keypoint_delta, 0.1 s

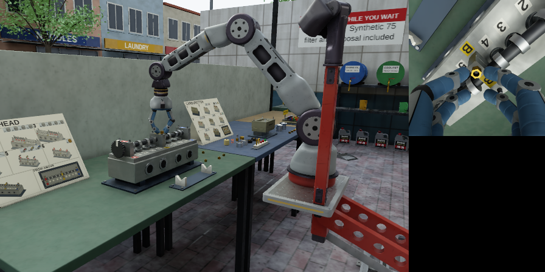R -184 241 1306, -1 100 7, -97 1 -24, 19, tips 19 -17 146, 18 17 147, -18 17 146, -18 -17 146. Base. Camera 441, 0 20 98, 100 -2 0

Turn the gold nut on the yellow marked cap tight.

R496500497480500511505500482t500500500i500500500m500500500r500500500 B500500500
